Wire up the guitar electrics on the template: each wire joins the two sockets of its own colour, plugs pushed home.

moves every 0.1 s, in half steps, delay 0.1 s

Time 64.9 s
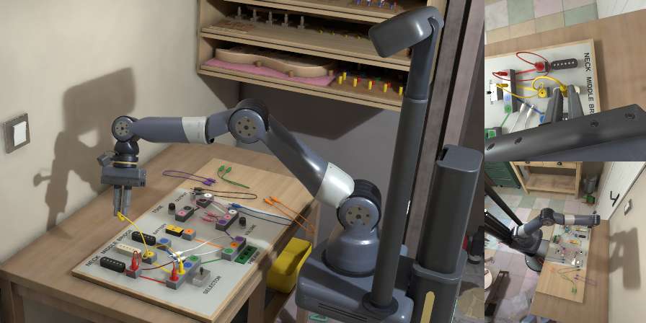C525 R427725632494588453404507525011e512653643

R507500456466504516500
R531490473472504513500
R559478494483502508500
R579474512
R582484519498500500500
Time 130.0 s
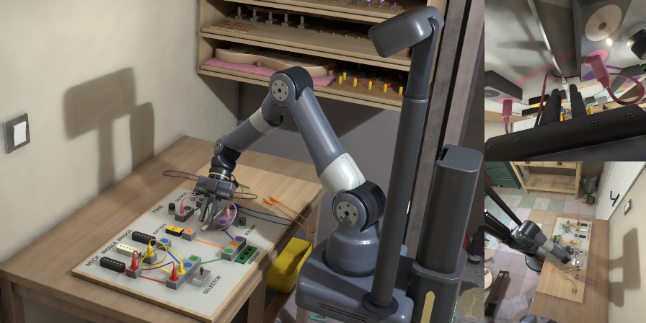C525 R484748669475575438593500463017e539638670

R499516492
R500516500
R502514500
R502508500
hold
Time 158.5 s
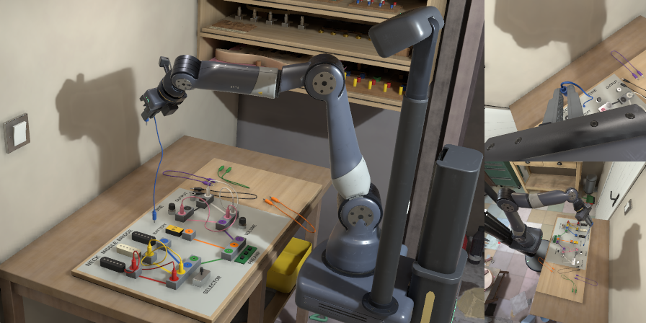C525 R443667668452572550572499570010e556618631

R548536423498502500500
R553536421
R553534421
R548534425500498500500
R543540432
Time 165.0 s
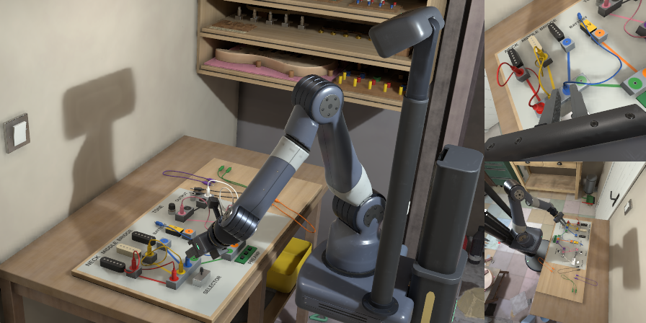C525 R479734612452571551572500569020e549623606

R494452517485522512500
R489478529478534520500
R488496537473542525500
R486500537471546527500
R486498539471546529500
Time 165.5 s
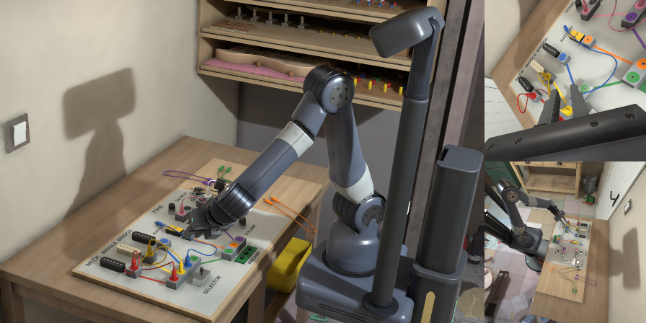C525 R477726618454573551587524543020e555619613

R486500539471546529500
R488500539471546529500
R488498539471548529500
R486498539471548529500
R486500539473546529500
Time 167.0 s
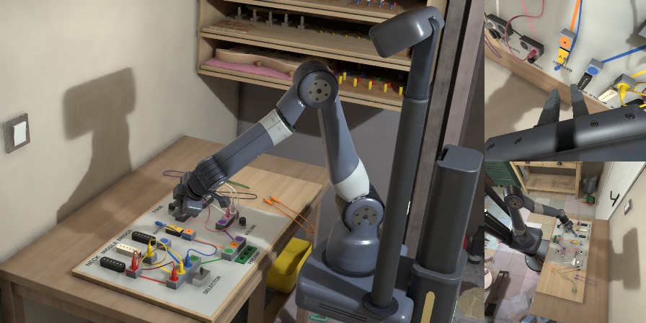C525 R464726649459576550500555416020e549621624

R486500537475546531500
R486500539475546529500
R488498539475544529500
R488498537473544531500
R488506535475542529500
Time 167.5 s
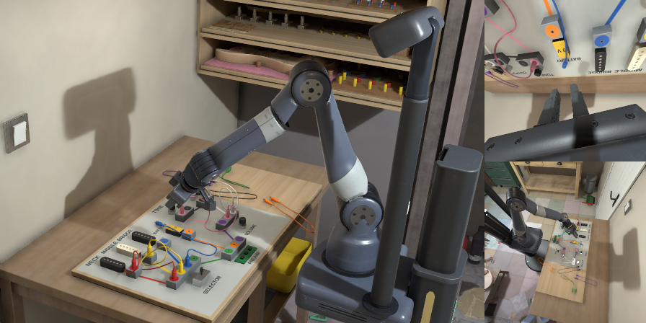C525 R460726660458576550450527417020e546622629

R488516535477540528500
R491532527484532522500
R496550516490520515500
R499562508495510508500
R500564504
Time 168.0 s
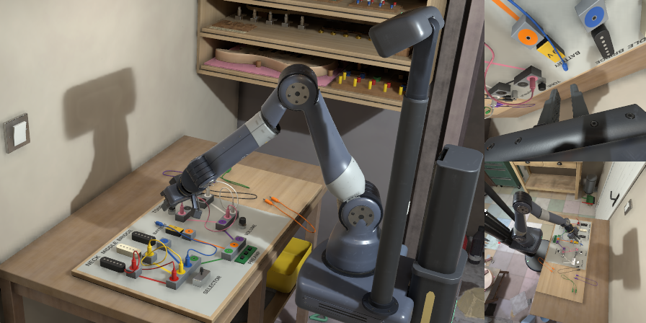C525 R458735666457575550425502434020e539626632

R502554500
R504536498
R504518500
hold
hold
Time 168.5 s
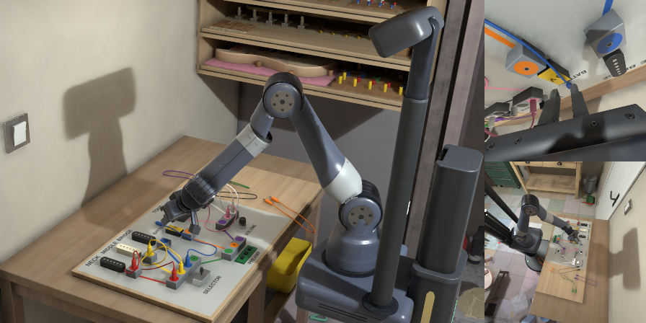C525 R458746667457575550425501434020e531631633

hold
R498500504496500498500
R491502507494500495500
R486504515491502491500
R480506518485504488500
R478506518483502488500
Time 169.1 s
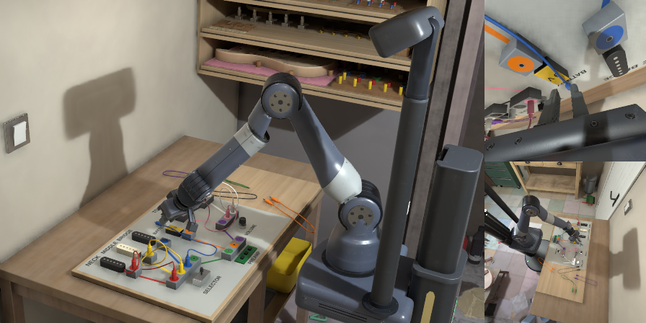C525 R456747668461579547424502435020e530632635

R482506516487502491500
R489508511491502493500
R496512504
R500514500
R502514500
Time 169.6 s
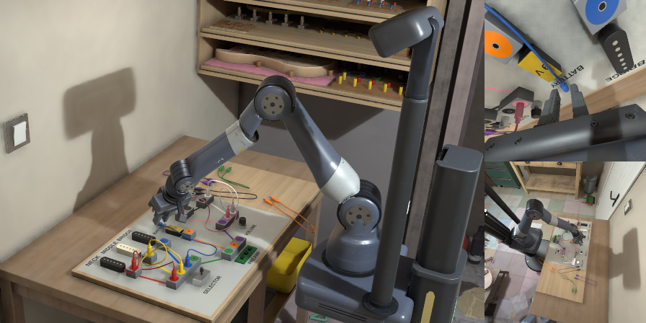C525 R451750671469587539423501436020e527636639

R502508500
hold
hold
R502498500500500500480
hold
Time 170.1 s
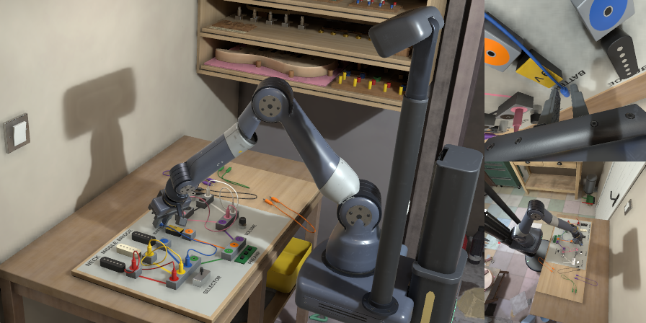C525 R451752671468587539423501436020e525637639

hold
hold
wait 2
R502480500
R502458500
R502440500
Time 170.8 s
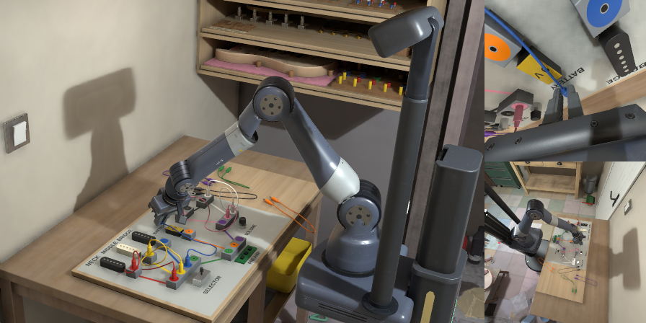C525 R451749671468587539423501436010e526636639

R502428500
R502410500500498498500
R502398500504496498500
R504406500513490495500
R504428498523484490500
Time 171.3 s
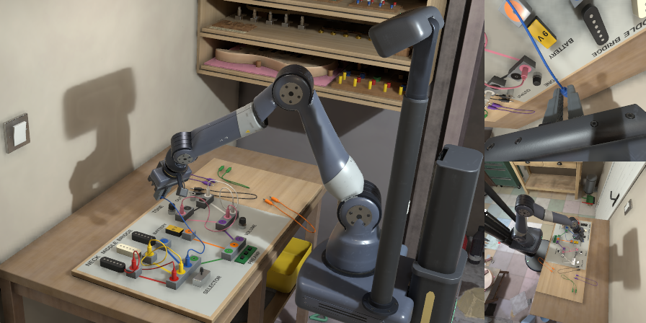C525 R451726671468586540425503434010e537627636

R504458496534476485500
R505480494542470482500
R505494494544466483500
R505498494544466483500
R507498493546466481500
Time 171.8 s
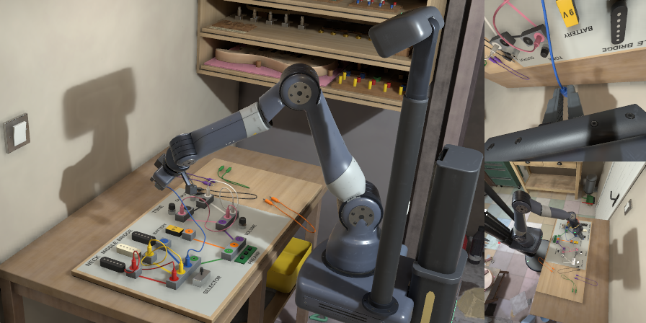C525 R452718670467573560448538424010e541625631

R507498493546466481500
R505498494544464483500
R505498494542464482500
R505498494540466484500
R505498492540466484500
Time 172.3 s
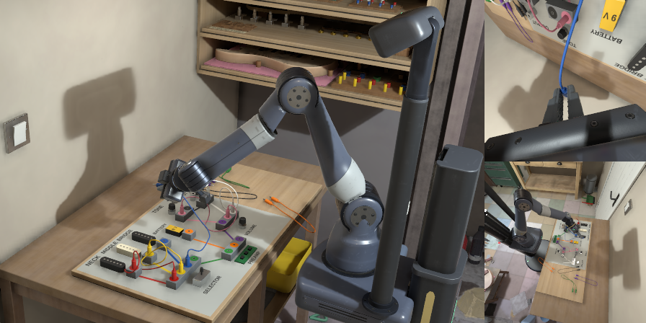C525 R453718668455551573483575436010e539626627

R507498493540464484500
R505498494538464484500
R505496494536466486500
R505498494536466488500
R505498492534466487500
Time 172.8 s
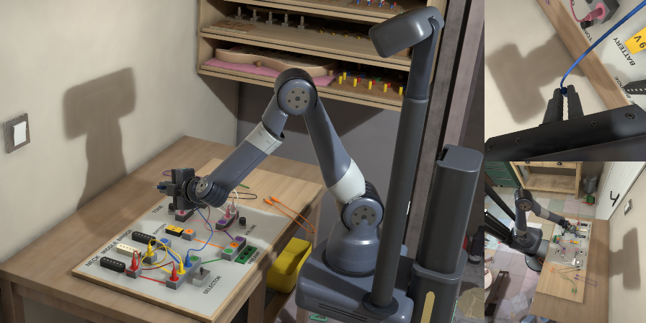C525 R454717666436533570512594467010e538627626

R505498492532466487500
R505498492529466489500
R505498492527466491500
R505498492527466493500
R505498492525468493500
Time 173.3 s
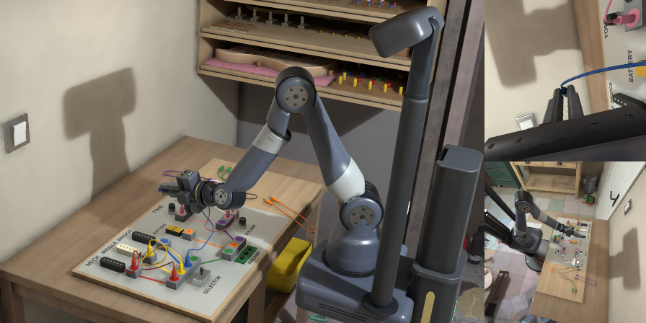C525 R454717664419522554527596501010e538627630

R505498492523468492500
R505498492523468494500
R505500492523470494500
R505498492521470496500
R505498492521468496500
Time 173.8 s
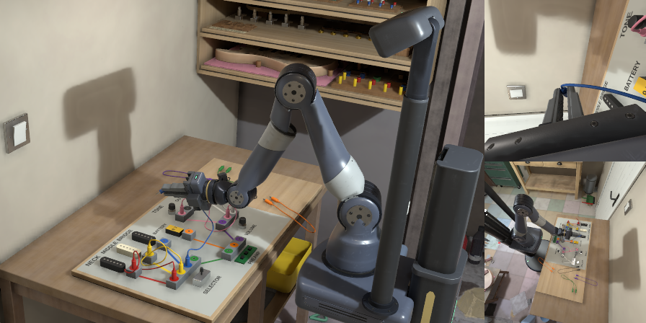C525 R455717661407518532528591531010e539626636

R505498492519468496500
R505498490518470498500
R505498490518470498500
R505500490520468498500
R507500491520468500500
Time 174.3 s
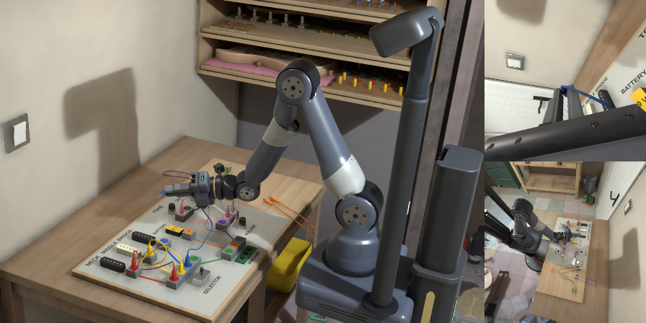C525 R456716659402517507518583553010e541626644

R507500491520468500500
R505498490520466498500
R505498490520466498500
R507498491522466500500
R505500490524464501500
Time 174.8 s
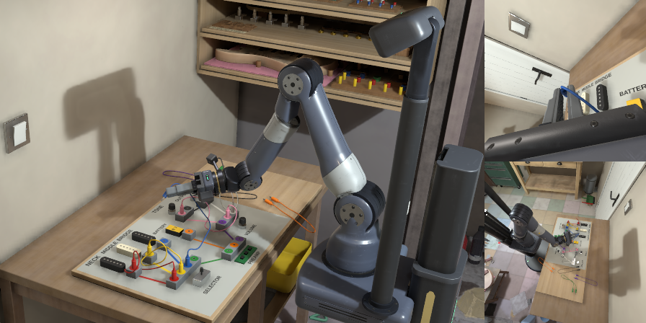C525 R457716656404519479499570571010e543627651

R505500490526464501500
R507500493528462501500
R507500491530462499500
R507500491532460499500
R507498491532462499500
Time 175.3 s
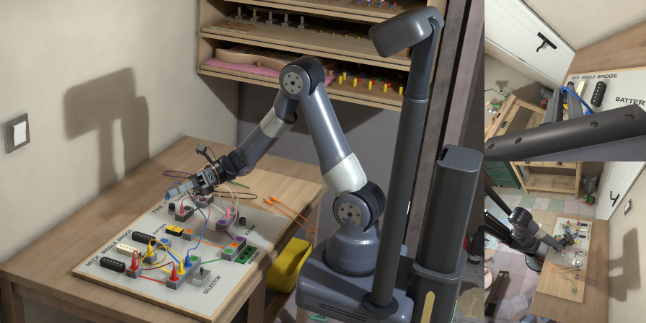C525 R458717653416528453471549582010e545628656

R504500496520478500500
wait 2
R502498500500500500500
hold
R502498498502496500500
R505500494516482500500
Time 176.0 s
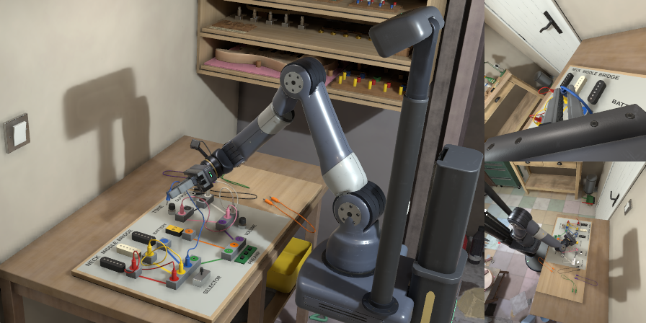C525 R459717653423534445459539582010e545628657

R505500492532466499500
R507498493538458498500
R507500493540458498500
R507506493543460496500
R507514493541462496500
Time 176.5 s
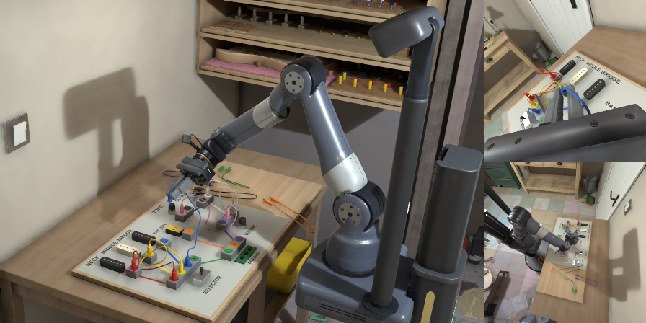C525 R460717651442551437435518574010e545627655

R505530494532468497500
R504548496522478498500
R504562498512490499500
R502566498
R502558498502500500500
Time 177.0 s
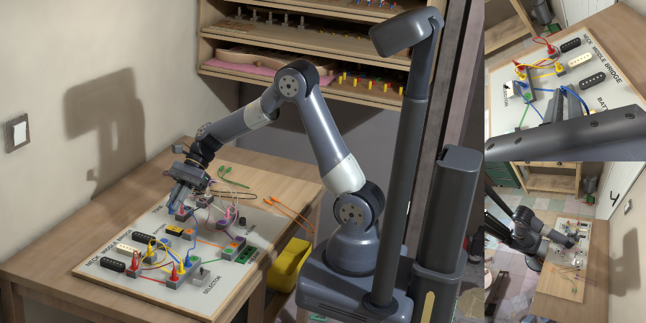C525 R461728649459569440419502558010e540630654

R500544496
R491524487
R482508476
R481500474500500500500
R486498476
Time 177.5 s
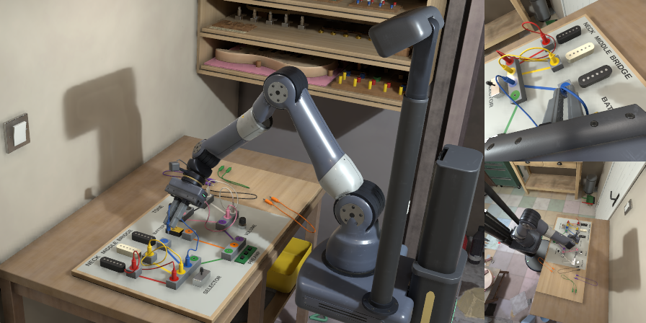C525 R459738646459569441419501558010e534634655

R495498487
R500498496
hold
hold
R502504498
R502508496
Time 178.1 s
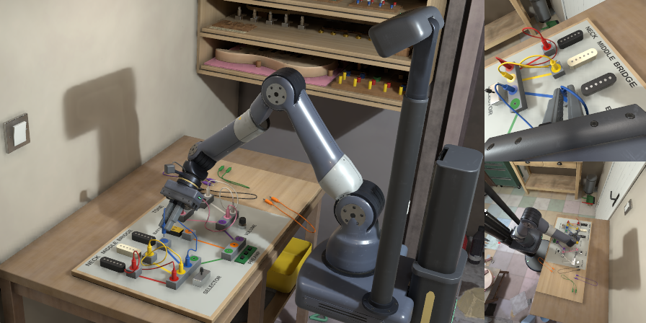C525 R457738643459569440418502558010e533634654

R502508496
R502508498
R502508500
R502508500
R502506500
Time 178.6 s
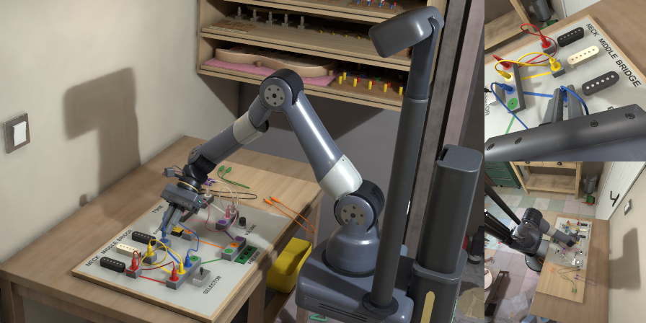C525 R457741642459569440418502558010e532636654

R502506500
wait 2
R502502500
hold
R502504500
R502508500
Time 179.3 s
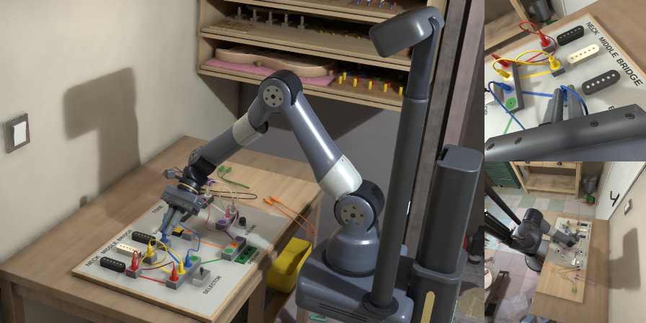C525 R457742642459569440419501558010e531636654

R502514500
R502520500
R502522500
R502526500
R502522500
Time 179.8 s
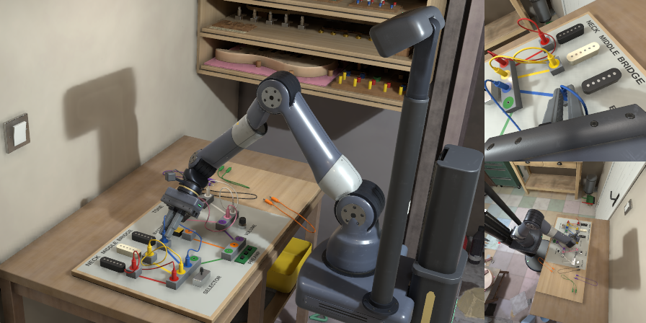C525 R457744642458568440418501558010e530638655

R502522500
hold
R502516500
R502510500
R502506500
R502504500
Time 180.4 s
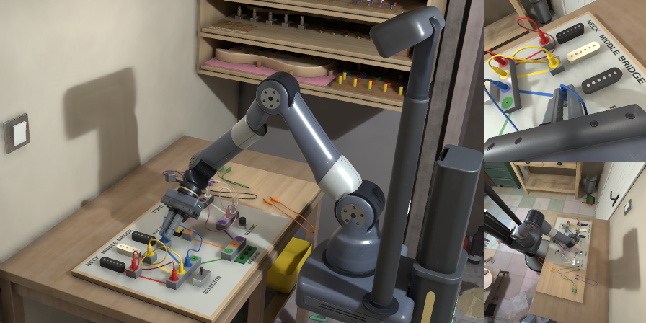C525 R457744642458568439418501558010e529638655

R502502500
hold
hold
R502502500502500500510
R502502500502500500507
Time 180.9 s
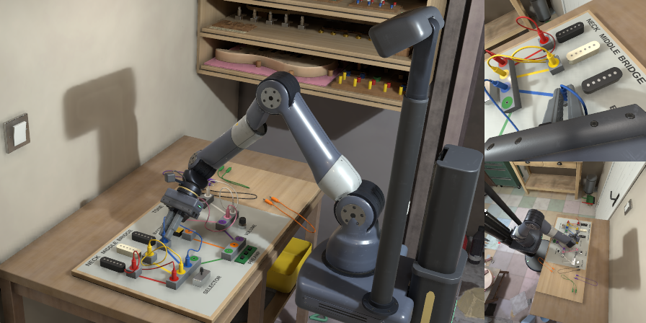C525 R457744642459569440418501558010e530638655

hold
hold
R504494504
R509484511
R514462518
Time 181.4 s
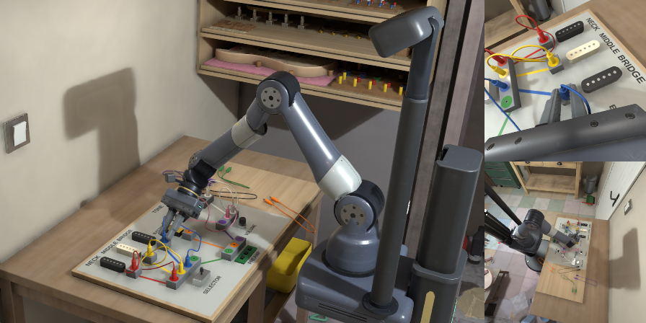C525 R457744643459569441418501558017e530637655

R518432522
R516418524502498502503
R513426526507494509503
R513448534514488518500
R515476548523482527500
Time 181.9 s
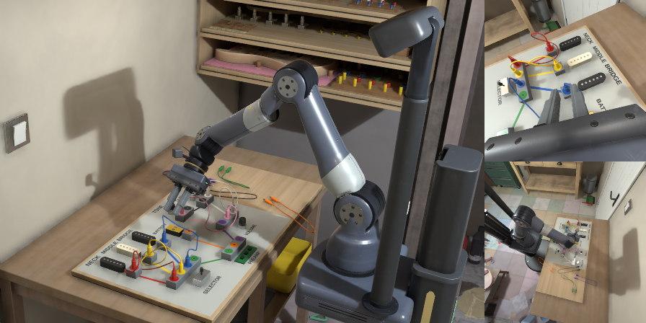C525 R461727649457569442417495555020e540629653

R518494560529478531500
R521500567533476534500
R523500567537474534500
R521500567539474532500
R521500567541474531500
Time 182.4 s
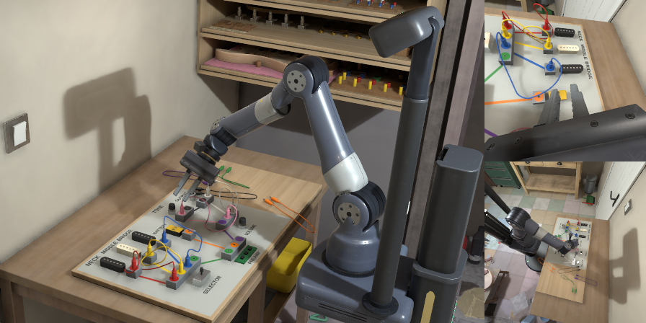C525 R466725667447570453415455529020e547627657

R521500567541474529500
R521498567543474527500
R521498567546472525500
R521500567546472523500
R521500567546472521500
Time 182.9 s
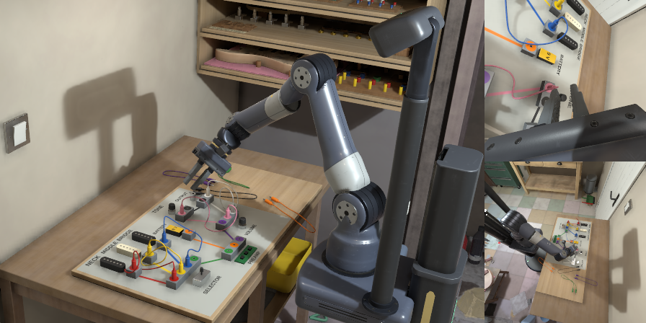C525 R471725685438571467429431484020e552626661

R521500567548472519500
R521498567548472517500
R521498567549472515500
R521500569551470513500
R521500567551470511500
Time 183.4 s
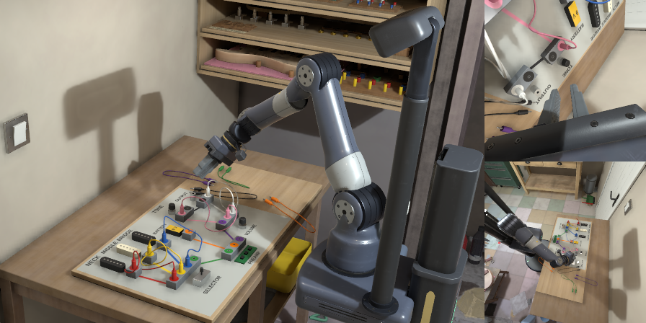C525 R476725704433572482452439437020e556626665

R521498567551470509500
R521498567551470508500
R521500567552470504500
R519506562550472503500
R518518556546474501500
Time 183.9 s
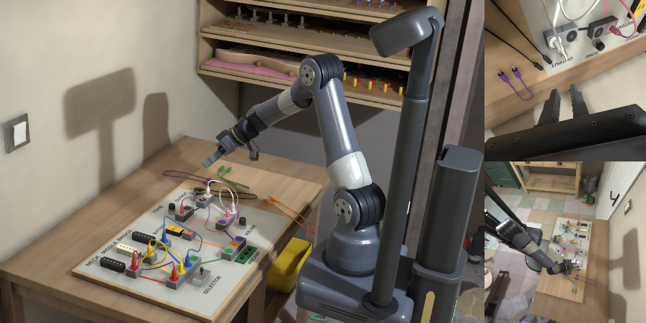C525 R482725723430571497479476405020e558628670

R514536542536480500500
R509552527522488500500
R505564513510494499500
R502562504504498500500
R502552498
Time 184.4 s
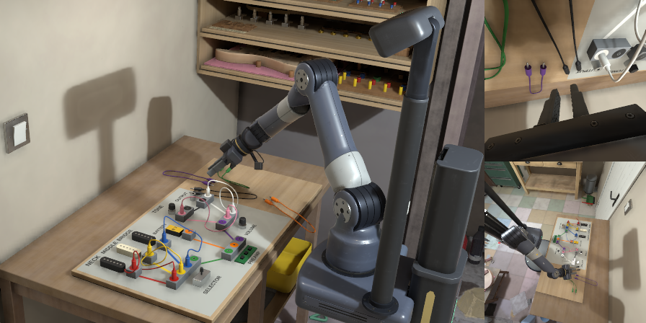C525 R484739731430571505492498400020e556634678

R502534498
R502518498
hold
hold
hold
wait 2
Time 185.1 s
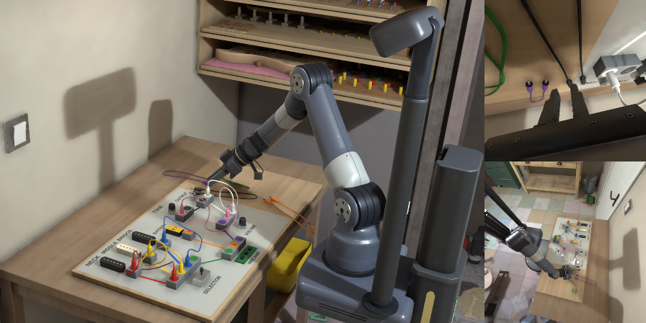C525 R484745731429571505492499400020e554638682

R500498496
hold
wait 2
R494500495500500500497
R489502489
R478504480
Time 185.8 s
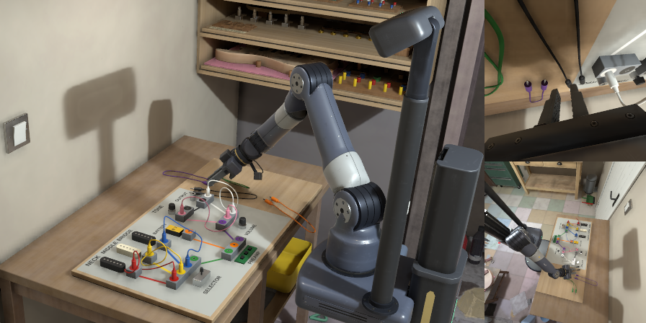C525 R484745730429571505492498400017e554638682

R469506475
R467506472
R469504473500498500500
R478506480
R489508491
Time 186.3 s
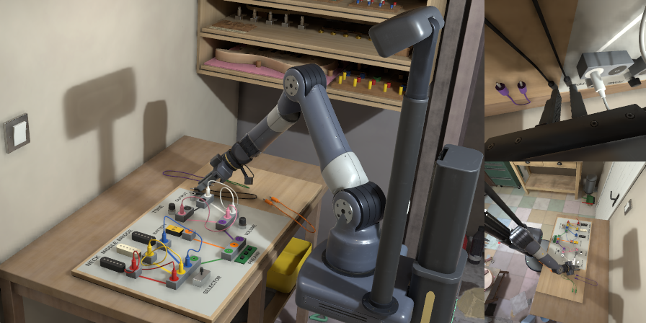C525 R476747724429571504492498400017e549638679

R496514496
R500518498
R502516500
R502510500
R500506500
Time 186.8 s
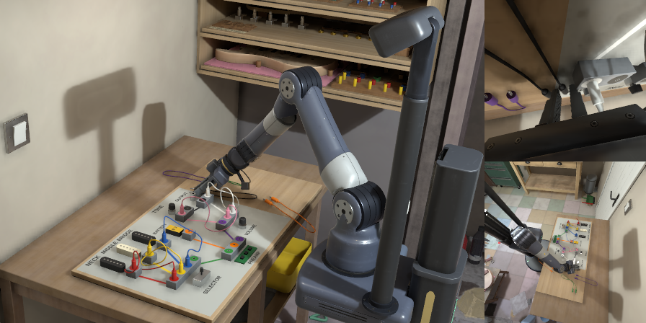C525 R474751723429571504493498400017e546641680

hold
hold
R500502498500500500483
hold
hold
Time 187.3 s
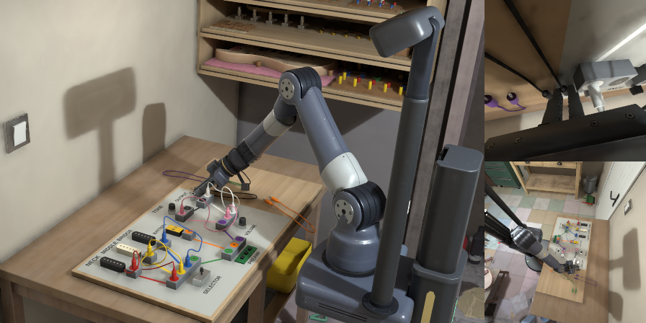C525 R474752723429570504492498400011e546641681

hold
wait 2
R500482500
R500462500
R502440498
R502428498
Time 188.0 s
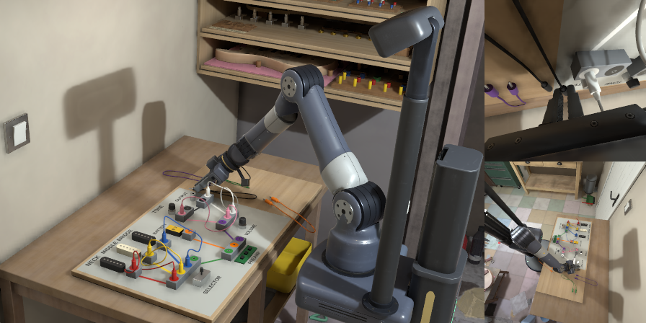C525 R474746723429571504493498400010e548639679

R502408498498500500500
R500396498496502500500
R501404494486510499500
R501426488476516499500
R502454484464524500500
